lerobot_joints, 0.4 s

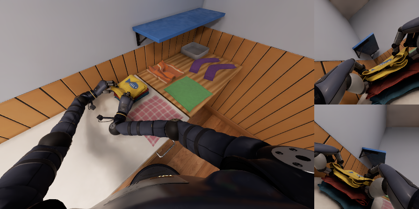R joints 43 -13 -86 56 -52 -98 116, 601 85 860, 85 -21 -48, 39 -36 85, 4, tips 16 37 124, 24 57 125, 7 56 125, -10 43 56, -22 42 51. L joints 47 21 -30 33 138 -63 -106, 703 161 859, 41 -73 -55, -32 46 -83, 3, tips 17 -37 124, 23 -56 125, 6 -54 123, -10 -43 56, -22 -41 51. Torso joints 675. Base. Head -11 53. Camera 122 -15 1378, 59 -12 -80, -20 -98 0
{"right_j1.pos": 43.4, "right_j2.pos": -13.1, "right_j3.pos": -86.4, "right_j4.pos": 55.6, "right_j5.pos": -51.9, "right_j6.pos": -97.5, "right_j7.pos": 115.6, "right_grip.pos": 5, "right_thumb_x.pos": 15.6, "right_thumb_y.pos": 37.4, "right_thumb_z.pos": 124.3, "right_index_x.pos": 23.9, "right_index_y.pos": 57.1, "right_index_z.pos": 125.1, "right_middle_x.pos": 6.8, "right_middle_y.pos": 56.4, "right_middle_z.pos": 125.2, "right_ring_x.pos": -9.9, "right_ring_y.pos": 43.1, "right_ring_z.pos": 56.1, "right_little_x.pos": -21.8, "right_little_y.pos": 41.6, "right_little_z.pos": 51.1, "left_j1.pos": 46.8, "left_j2.pos": 21.0, "left_j3.pos": -30.2, "left_j4.pos": 33.3, "left_j5.pos": 138.2, "left_j6.pos": -63.5, "left_j7.pos": -105.9, "left_grip.pos": 3, "left_thumb_x.pos": 17.3, "left_thumb_y.pos": -37.4, "left_thumb_z.pos": 123.7, "left_index_x.pos": 23.0, "left_index_y.pos": -56.5, "left_index_z.pos": 124.9, "left_middle_x.pos": 5.6, "left_middle_y.pos": -54.0, "left_middle_z.pos": 123.4, "left_ring_x.pos": -10.1, "left_ring_y.pos": -42.6, "left_ring_z.pos": 55.7, "left_little_x.pos": -21.9, "left_little_y.pos": -41.5, "left_little_z.pos": 51.1, "t1.pos": 675.3, "forward.pos": 0.0, "left.pos": 0.0, "turn_left.pos": 0.0, "pan.pos": -11.4, "tilt.pos": 53.3}

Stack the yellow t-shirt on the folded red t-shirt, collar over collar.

{"right_j1.pos": 43.2, "right_j2.pos": -13.2, "right_j3.pos": -86.2, "right_j4.pos": 55.6, "right_j5.pos": -51.7, "right_j6.pos": -97.7, "right_j7.pos": 115.4, "right_grip.pos": 0, "right_thumb_x.pos": 16.3, "right_thumb_y.pos": 47.6, "right_thumb_z.pos": 121.1, "right_index_x.pos": 23.1, "right_index_y.pos": 52.5, "right_index_z.pos": 123.5, "right_middle_x.pos": 6.3, "right_middle_y.pos": 51.2, "right_middle_z.pos": 122.9, "right_ring_x.pos": -10.1, "right_ring_y.pos": 42.7, "right_ring_z.pos": 55.7, "right_little_x.pos": -21.2, "right_little_y.pos": 40.9, "right_little_z.pos": 51.3, "left_j1.pos": 46.8, "left_j2.pos": 20.6, "left_j3.pos": -30.2, "left_j4.pos": 32.9, "left_j5.pos": 138.1, "left_j6.pos": -63.5, "left_j7.pos": -106.2, "left_grip.pos": 0, "left_thumb_x.pos": 17.7, "left_thumb_y.pos": -57.9, "left_thumb_z.pos": 115.4, "left_index_x.pos": 21.5, "left_index_y.pos": -46.8, "left_index_z.pos": 121.3, "left_middle_x.pos": 5.3, "left_middle_y.pos": -46.5, "left_middle_z.pos": 119.7, "left_ring_x.pos": -10.6, "left_ring_y.pos": -42.0, "left_ring_z.pos": 56.1, "left_little_x.pos": -21.5, "left_little_y.pos": -41.4, "left_little_z.pos": 51.2, "t1.pos": 675.2, "forward.pos": 0.0, "left.pos": 0.0, "turn_left.pos": 0.0, "pan.pos": -11.4, "tilt.pos": 53.3}
